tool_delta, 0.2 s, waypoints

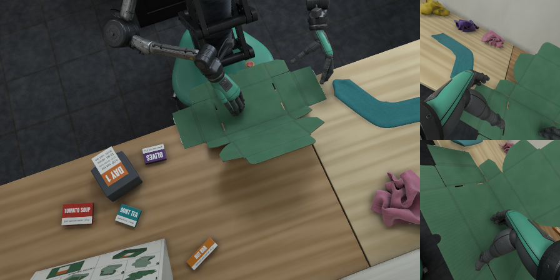R -8 1356 660, -10 99 9, 74 13 -66, 96, tips 15 -14 121, 21 106 124, 4 103 125, -13 107 122, -28 104 102. L 261 1274 711, -54 60 -59, -81 -18 56, 96, tips 15 12 123, 21 -106 124, 4 -106 125, -12 -107 121, -28 -105 102. Base. Camera 2180, -5 94 35, 100 5 0

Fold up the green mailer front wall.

R500503503525501499500t500502501i500500500m500498502r500500500l500500500 L472530503518493495500t500500500i500500500m500501501r500501500l500500500 B500500500
